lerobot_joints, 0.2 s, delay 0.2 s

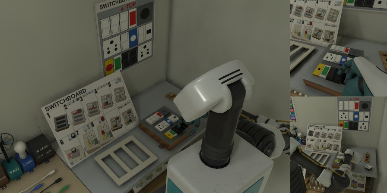R joints -8 59 103 89 -47 2, 421 -356 70, -4 54 -84, 99 12 3, 37, tips 15 12 124, 17 83 125, 6 43 74, -10 40 66, -22 39 59. Torso joints 368. Base. Camera -253 372 1051, 63 -46 -63, -59 -81 0
{"j1.pos": -7.9, "j2.pos": 58.8, "j3.pos": 102.9, "j4.pos": 89.2, "j5.pos": -47.2, "j6.pos": 1.8, "grip.pos": 38, "thumb_x.pos": 15.2, "thumb_y.pos": 11.5, "thumb_z.pos": 124.2, "index_x.pos": 16.6, "index_y.pos": 82.9, "index_z.pos": 124.9, "middle_x.pos": 6.3, "middle_y.pos": 43.2, "middle_z.pos": 73.9, "ring_x.pos": -10.0, "ring_y.pos": 40.0, "ring_z.pos": 65.8, "little_x.pos": -21.7, "little_y.pos": 39.5, "little_z.pos": 59.5, "t1.pos": 368.3, "forward.pos": 0.0, "left.pos": 0.0, "turn_left.pos": 0.0}

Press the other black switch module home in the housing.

{"j1.pos": -8.9, "j2.pos": 62.2, "j3.pos": 104.7, "j4.pos": 88.0, "j5.pos": -46.6, "j6.pos": 6.5, "grip.pos": 25, "thumb_x.pos": 15.2, "thumb_y.pos": 17.7, "thumb_z.pos": 124.2, "index_x.pos": 15.2, "index_y.pos": 76.3, "index_z.pos": 125.0, "middle_x.pos": 6.3, "middle_y.pos": 43.2, "middle_z.pos": 72.9, "ring_x.pos": -10.0, "ring_y.pos": 40.0, "ring_z.pos": 64.8, "little_x.pos": -20.7, "little_y.pos": 39.5, "little_z.pos": 57.5, "t1.pos": 367.9, "forward.pos": 0.0, "left.pos": -0.1, "turn_left.pos": 0.0}
